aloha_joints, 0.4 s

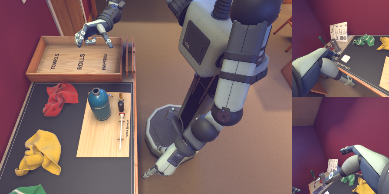R joints 141 41 22 123 -41 20 -5, 512 -46 1296, 15 98 -16, 94 -9 33, 81, tips 13 -11 103, 20 89 104, 5 90 105, -8 34 56. L joints 153 -3 -39 131 -33 17 22, 474 333 1127, 29 -32 -90, -79 -61 -3, 60, tips 13 11 103, 13 -88 104, 5 -37 62, -9 -34 56. Torso joints 825. Base. Camera 582 439 1701, -28 -48 -83, -91 42 6
[2.678, -0.044, -0.674, 2.284, -0.569, 0.290, 0.388, 0.75, 0.013, 0.011, 0.103, 0.013, -0.088, 0.104, 0.005, -0.037, 0.062, -0.009, -0.034, 0.056, 2.467, 0.711, 0.379, 2.155, -0.722, 0.348, -0.094, 1.00, 0.013, -0.011, 0.103, 0.020, 0.089, 0.104, 0.005, 0.090, 0.105, -0.008, 0.034, 0.056, 0.825, 0.000, 0.000, 0.000]

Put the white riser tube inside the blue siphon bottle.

[2.596, 0.026, -0.250, 2.193, -0.261, 0.308, 0.183, 0.75, 0.013, 0.010, 0.103, 0.013, -0.089, 0.104, 0.006, -0.036, 0.063, -0.009, -0.034, 0.056, 2.470, 0.712, 0.379, 2.156, -0.720, 0.348, -0.093, 1.00, 0.013, -0.010, 0.103, 0.019, 0.089, 0.104, 0.005, 0.090, 0.105, -0.008, 0.033, 0.056, 0.825, 0.000, 0.000, 0.000]
